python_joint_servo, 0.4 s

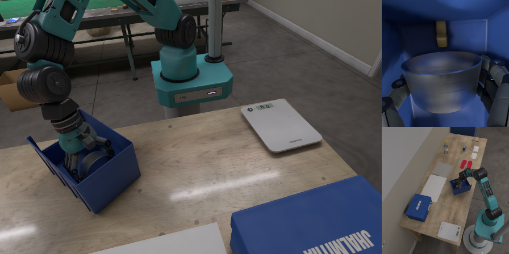R joints 44 43 98 -19 36 19, 451 -297 911, 21 16 -97, 62 -78 0, 78, tips 0 -49 122, 19 45 123, 0 43 123, -19 40 123. Camera 869 -121 1360, -74 13 -66, 22 97 -5
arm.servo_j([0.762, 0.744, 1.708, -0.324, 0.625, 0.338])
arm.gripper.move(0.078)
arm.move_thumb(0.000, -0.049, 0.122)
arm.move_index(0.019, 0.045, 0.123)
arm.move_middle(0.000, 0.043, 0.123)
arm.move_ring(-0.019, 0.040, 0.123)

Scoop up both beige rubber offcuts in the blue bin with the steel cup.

arm.servo_j([0.738, 0.747, 1.700, -0.321, 0.625, 0.361])
arm.gripper.move(0.064)
arm.move_thumb(0.000, -0.013, 0.118)
arm.move_index(0.019, 0.026, 0.123)
arm.move_middle(0.000, 0.024, 0.123)
arm.move_ring(-0.019, 0.022, 0.122)
